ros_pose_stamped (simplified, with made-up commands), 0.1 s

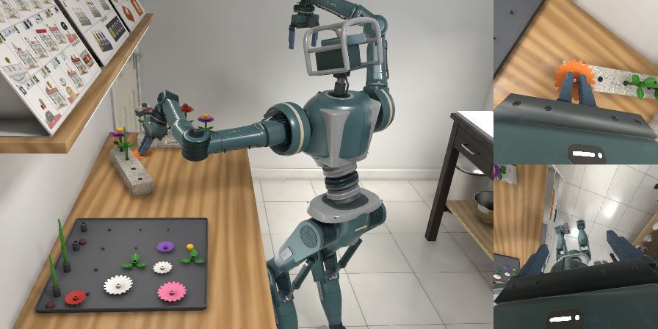R 395 -132 485, 0 0 -100, 0 -100 0, 110. L 397 591 165, 7 49 -87, 99 -15 -1, 12. Base. Camera -1088 1168 899, 73 -51 -45, -56 -83 4
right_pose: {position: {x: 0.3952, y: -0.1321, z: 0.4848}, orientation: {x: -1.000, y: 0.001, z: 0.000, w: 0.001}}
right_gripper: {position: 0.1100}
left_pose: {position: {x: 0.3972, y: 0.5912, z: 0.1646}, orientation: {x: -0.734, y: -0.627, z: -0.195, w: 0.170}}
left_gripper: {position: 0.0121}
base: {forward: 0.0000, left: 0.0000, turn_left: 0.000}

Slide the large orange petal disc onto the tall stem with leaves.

right_pose: {position: {x: 0.3952, y: -0.1324, z: 0.4845}, orientation: {x: -1.000, y: 0.001, z: 0.000, w: 0.001}}
left_pose: {position: {x: 0.4427, y: 0.5845, z: 0.1886}, orientation: {x: -0.776, y: -0.575, z: -0.206, w: 0.156}}
left_gripper: {position: 0.0000}
base: {forward: -0.0001, left: 0.0000, turn_left: 0.000}
